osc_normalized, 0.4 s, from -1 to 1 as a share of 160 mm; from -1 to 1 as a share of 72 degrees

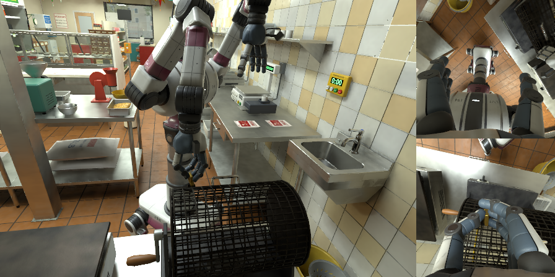R 374 -351 1142, 0 0 -100, 50 87 0, 2, tips 0 -8 144, 23 -3 142, 0 12 147, -23 9 146. L 389 -29 1421, 0 0 -100, 0 -100 0, 126, tips 0 76 145, 23 -74 147, 0 -74 147, -23 -74 147. Camera 732 -801 1541, -49 75 -43, 82 57 5

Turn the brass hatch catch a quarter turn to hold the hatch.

[0.014, 0.014, -0.001, 0.001, 0.000, -0.215, 1.00, 0.000, 0.000, 0.000, 0.000, 0.000, 0.000, 0.000, 0.008, 0.007, 0.000, -0.013, -0.004, 0.000, 0.000, 0.000, 0.000, 0.000, 0.000, -1.00, 0.000, 0.000, 0.000, 0.000, 0.000, 0.000, 0.000, 0.000, 0.000, 0.000, 0.000, 0.000]
